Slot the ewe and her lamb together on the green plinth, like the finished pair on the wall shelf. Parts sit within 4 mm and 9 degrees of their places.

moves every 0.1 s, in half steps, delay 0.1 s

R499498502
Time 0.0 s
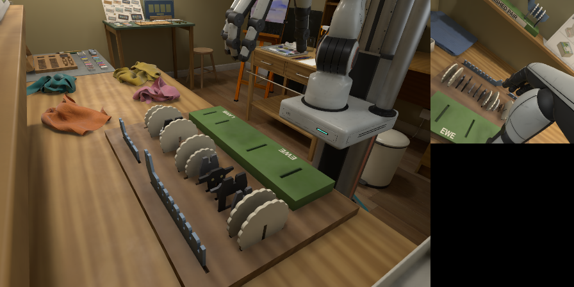C532 R529528390500600500414500448136t521485675i530648677m506649678r482650673l460647646e615463496

Ri499500500m500498500
Ri497500500m500473498r500485502l500497502
Ri494500500m501437479r501441491l502469509
Ri493500499m502422446r502416458l509424494
Rm503443438r503427424l511413455
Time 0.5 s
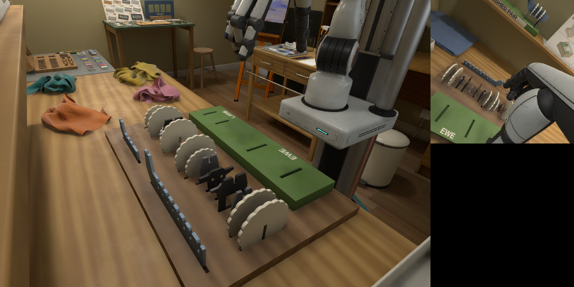C532 R529527390500600500414500448120t521485675i526648677m506602667r483610671l461628653e615463496

Rm502475455r501466432l506443432
Rm501495482r501493463l502483450
Rm500498491l501500480
Ri499501500m500500493r501500498l501501493
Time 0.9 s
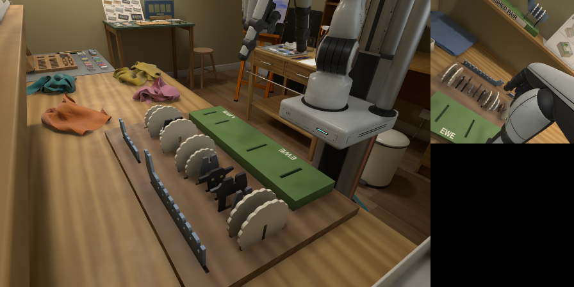C532 R529527390500600500414500448097t521484675i522643678m509562611r485557595l469554590e615463496

R494504504t500506501i499496500m500500495l501501495
R486510506t500511501i500490500
R470520510t500513501i500488500
R453530514t500513500i500489500
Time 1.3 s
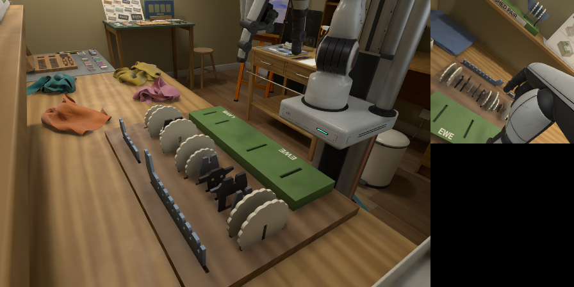C532 R527529391500600500414500448085t522493676i521635678m508562606r486557594l470555585e615463496

R436538519t500513500i500488500
R426542523t500513500i500488500
R420544525t500513500i500489500
R421542523499500502500t500510500i500495500
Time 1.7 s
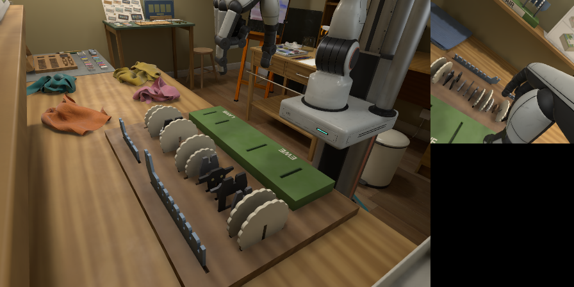C532 R513538395501600501415501448062t522509677i521621678m508562606r486557594l470555585e612462490

R420542525t500504500i500497500
R418542524t500499500
R420542525t500505500i500493500m500500498r500500498l500500498
R421542523t500502500i500499500m501500500r500500499l500500499
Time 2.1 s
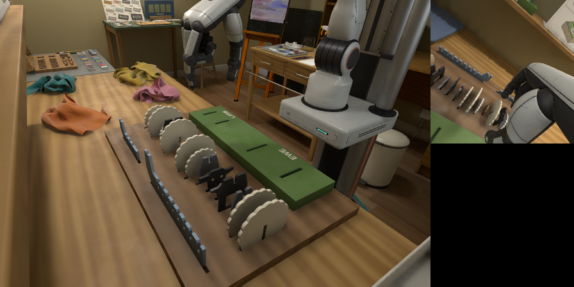C532 R495547400501600501415501448054t522514677i521616678m508562606r486557594l470555585e603462482

R421546523500500504500t500506500i500495500m500500499
R426550523t500499500i500503500m500500501r500500501
R435554521
R450556515
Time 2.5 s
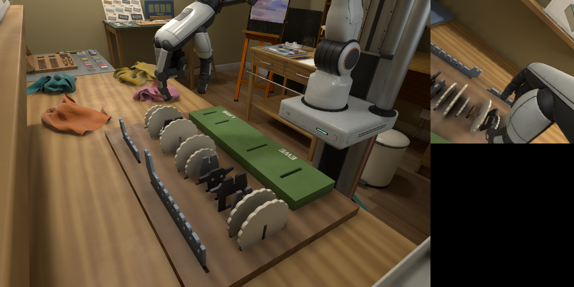C532 R479558404500600501415501447048t522518677i521613678m509562605r486557593l469555584e592463475

R469548509
R487538504
R496524503
R501508503499500502500
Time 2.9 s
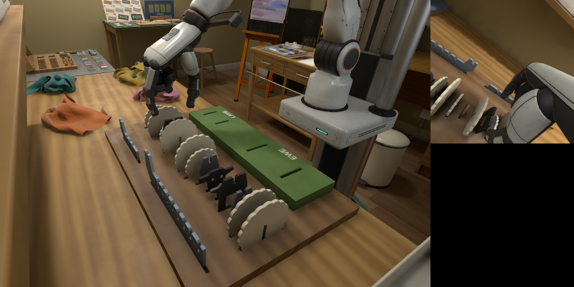C532 R473568406500600501415500448051t522517677i521616678m509562605r486557594l469555584e584465472

hold
hold
hold
hold
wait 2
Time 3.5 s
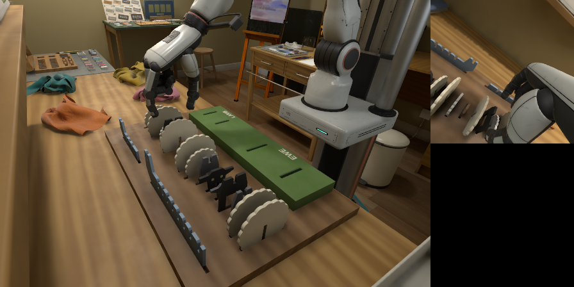C532 R473568406499600501415500448051t522517677i521616678m509562605r486557594l469555584e584465472

hold
R504510502
R504526502
R504536502
R501536503
R501534503
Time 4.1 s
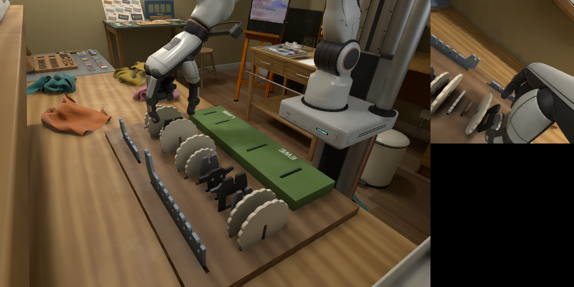C532 R473574406499600501415500447051t522517677i521616678m509562605r486557594l469555584e582466471

R501534503
R502530501
R502520501
R502510501
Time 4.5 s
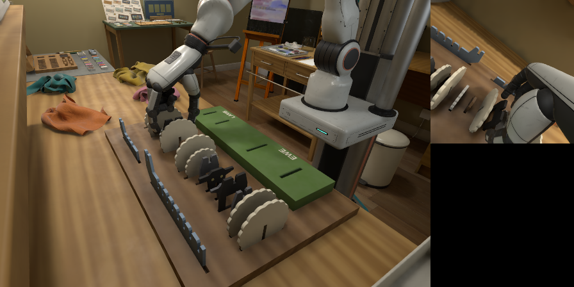C532 R473582406499600501415500447051t522517677i521616678m509562605r486557594l469555584e579467469

hold
hold
hold
Rt500506500i500495500
Rt500512500i500489500
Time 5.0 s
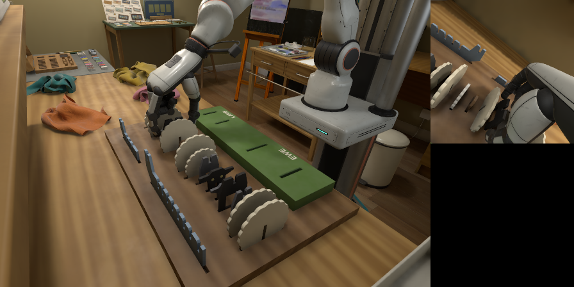C532 R473583406499600501415500447051t522517677i521615678m509562605r486557594l469555584e579467469

Rt500512500i500488500
Rt500511500i500488500
Rt499501500i500497500
Rt500508499i501490498m500500497r500501497l501501498
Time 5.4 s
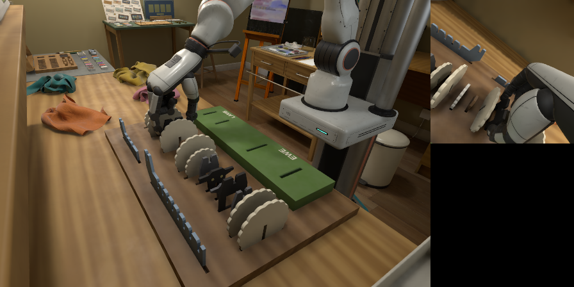C532 R473582406499600501415500447037t522526677i521607679m509562605r486557594l469555584e579467469

Rt501515497i502483496m500499495r500500496l501501496
Rt502518496i502482496r500500496
R502494501t502521496i502480496m500500495r500500496l501501496
R502484501i502481497m500500495r500500496l501501497
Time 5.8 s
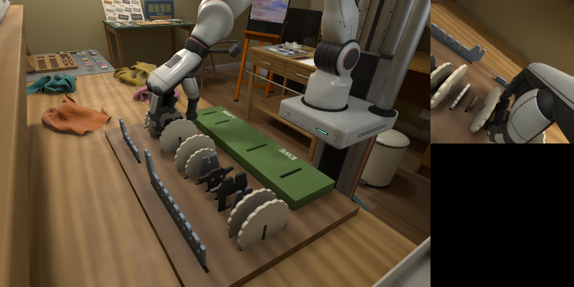C532 R473582406499600501415500447036t522525676i522605678m509561601r486557590l470556581e579467469

R501464503r500501496l501501497
R501444503m500500496r500501496l500501497
R502426501m500500496r500501496l500501497
R507412499
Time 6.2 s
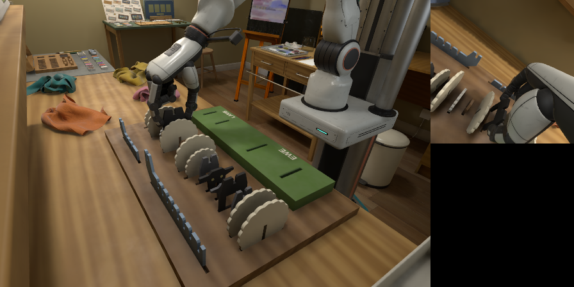C532 R473574406499600500415499448036t522526676i522605678m509562595r486558585l470558576e582466471

R517408497m500501496r500501496l500501497
R535414493
R554432487
R573450481m500502498r499502499l500501499
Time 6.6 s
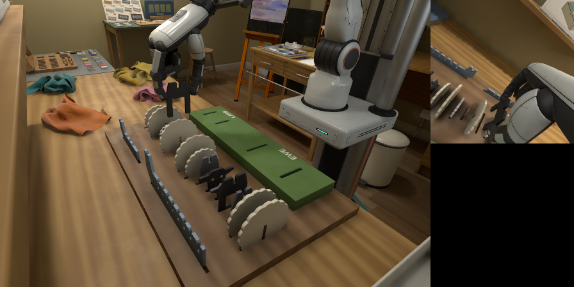C532 R478555405499600500415499448037t522526676i522605678m509563591r486558581l469559573e590464475

R583472477
R590486476
R592500477r500502499
R592510477
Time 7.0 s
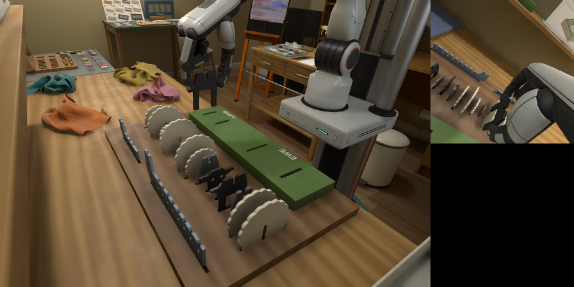C532 R496550400498600500415499448038t522526676i522605678m509564589r486560580l469560573e602462481

R590518476
R589522475
R586532476
R578546479499498497500
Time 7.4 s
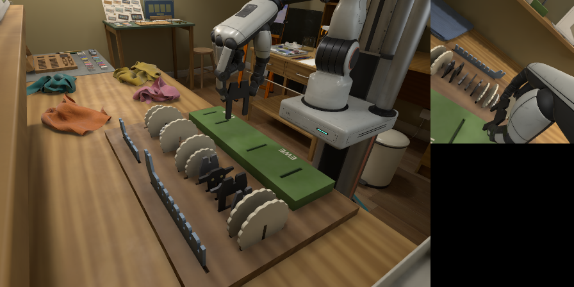C532 R515554394498600500415498448038t522526676i522605678m509564589r486561579l469560572e610462488

R565556483
R541558490
R522550496
R509538500
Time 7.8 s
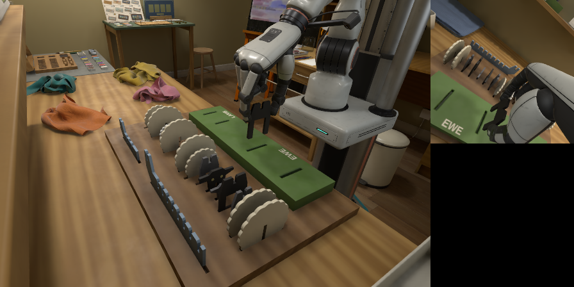C532 R527565391499600500415499447038t522526676i522605678m509564589r486561579l469560572e611462490

R502520501
hold
R501500503
hold
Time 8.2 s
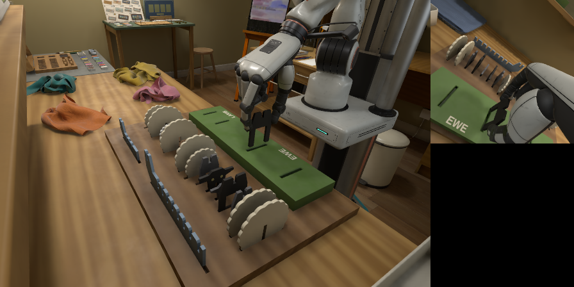C532 R528569391499600500415499447038t522526676i522605678m509564589r486561579l469560572e609462488

hold
hold
hold
R497498501
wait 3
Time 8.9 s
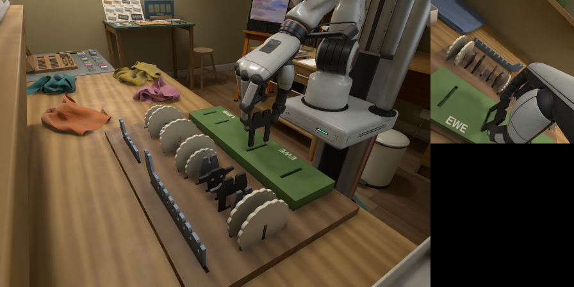C532 R527569391499600500415499447038t522526676i522605678m509564589r486561579l469560572e609462488

R499506502500502500500
R497514501
R499520502500502500500
R499520502
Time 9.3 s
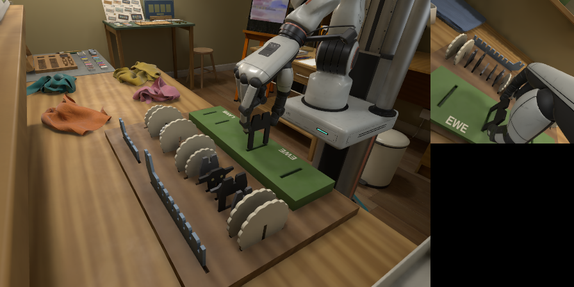C532 R527572391499600500415500448038t522526676i522605678m509564589r486561579l469560572e609462487

R502518501
R502518501
R501512503
R499504502
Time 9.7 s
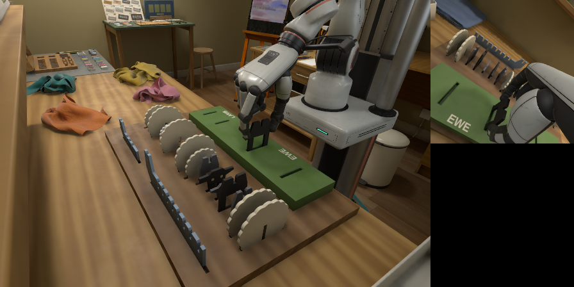C532 R527576391499600500414500448038t522526676i522605678m509564589r486561579l469560572e607462485

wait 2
Rt501515498i501485498
Rt500505499i500495499
Rt500499500i500501500
Rt500499500
Rt500498500i500502500
Rt500498500i500502500
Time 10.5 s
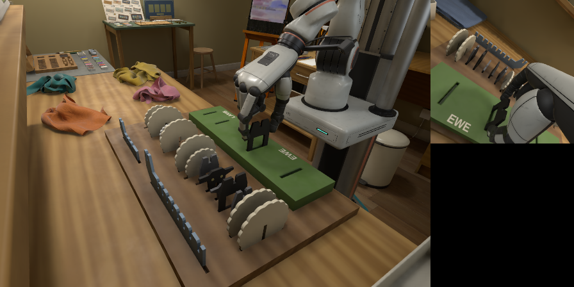C532 R527576391499600500414499448041t521524676i521607678m509564589r486561579l469560572e607462485

Rt500495500i500506500m500499502r500499502l500499502
Rt500493500i500508500m500499508r500500505l500500504
Rt500495500m500499508r500497508l500498505
Rm500500508r500499504l501497508
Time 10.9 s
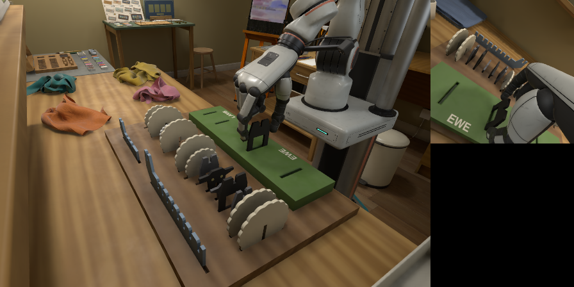C532 R527576391499600500414499448047t521519676i521612678m509563592r486561582l468559574e607462485

Rm500499508r500496506l501498505
Rm500499507r500498507
R501496503m500499506l501500502
R501488503r500500503
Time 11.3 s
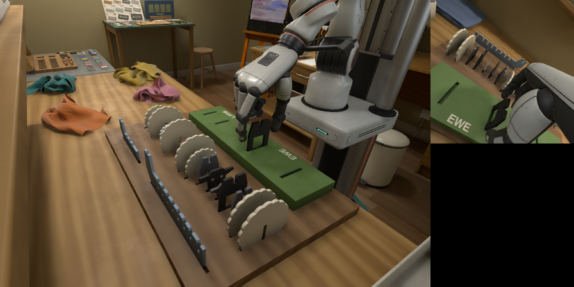C532 R527576391499600500414499448051t521517676i521616678m509562603r486557590l469557581e607462485

R500474500r500500501l500500502
R496454494l500499502
R494438486r500500501
R485432463l501499501
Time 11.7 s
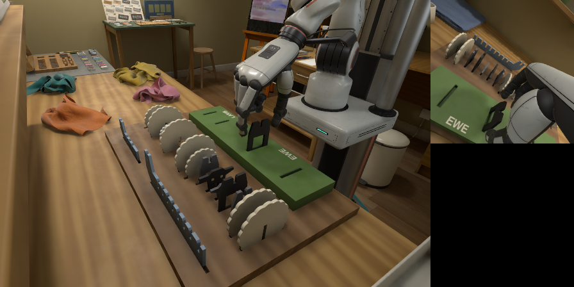C532 R527571390499600500414499448051t521517676i521616678m509562606r486557593l469557583e608462487

R474442440
R466466420
R464488412
R462506411
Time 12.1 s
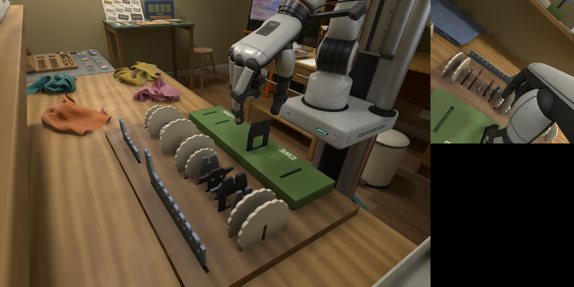C532 R522559378499600501414500448051t521517676i521616678m509562606r486557594l470556584e604462480

R464516412497498501500
R463528414
R466538418
R470554431
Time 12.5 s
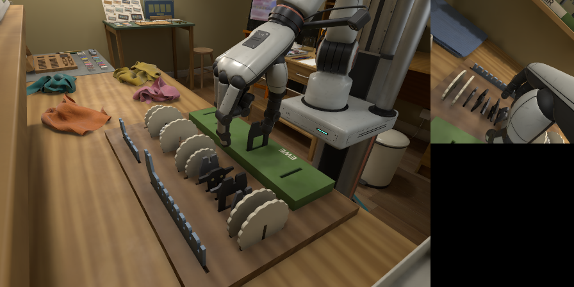C532 R514562358500600501415501448051t521517676i521616678m509562606r486557594l470556584e593465463

R476568445
R486570470
R496560491
R501544503
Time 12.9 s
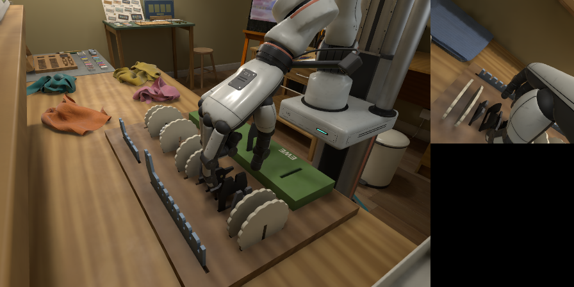C532 R509576346500600501415501448051t521517676i521616678m509562606r486557594l470556584e585471449

R502528505
hold
R500502504
hold
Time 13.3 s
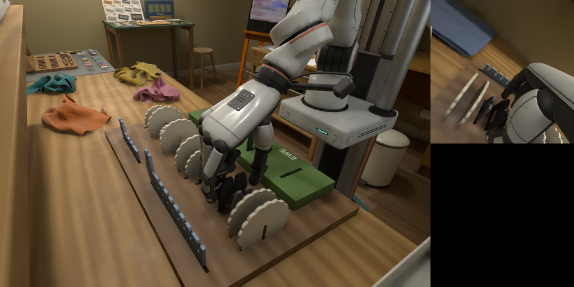C532 R509583346499600500415500448051t521517676i521616678m509562606r486557594l470556584e584473447

hold
hold
hold
R501496503
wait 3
Rt500506500i500494500
Rt500512500i500489500
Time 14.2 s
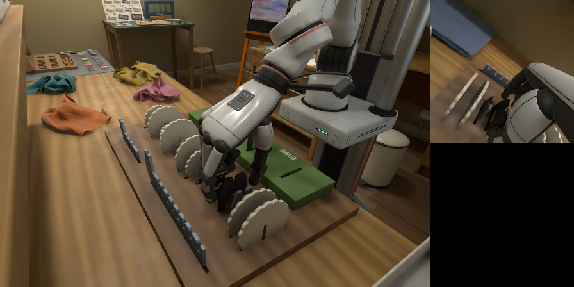C532 R509583346499600500415499448051t521517676i521616678m509562606r486557594l470556584e584473447

Rt500512500i500488500
Rt500511500i500488500
Rt500501500i500497500
Rt500507499i501490498m500500497r500501497l500500498
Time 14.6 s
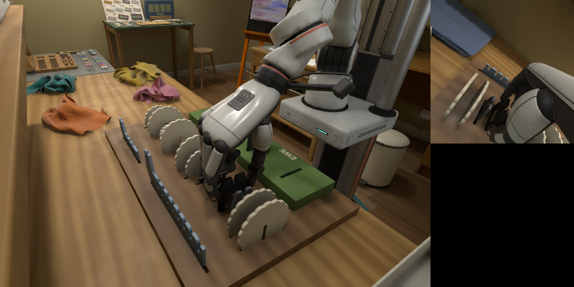C532 R509582346499600500415499448037t521526677i521607679m509562605r486557594l470556584e584473447

Rt501515497i502483496m500499495r500500496l501500496
Rt501518497i502482496r500500496
R501492503t501521497i502481497m500500495r500500496l501501496
R501482503m500500495r500500496l501501496
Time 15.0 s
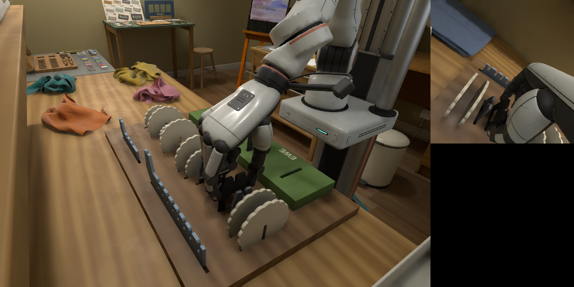C532 R509583346499600500415499448036t521525676i521605678m509561601r486557590l470556581e584473447

R503464504r500500496
R505444507m500500496r499501496l500501497
R518432514m500500496r499501496l500501497
R536438523
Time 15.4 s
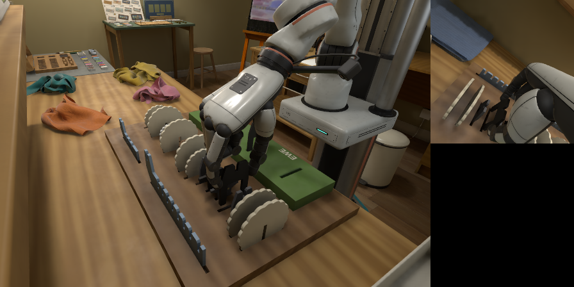C532 R510574347499600500415499448036t521526677i521606678m509561595r486557585l470557576e585471450

R553448532m500501496r500501496l500501497
R564460537
R570472540
R570482542m500502498r500502499l500501499
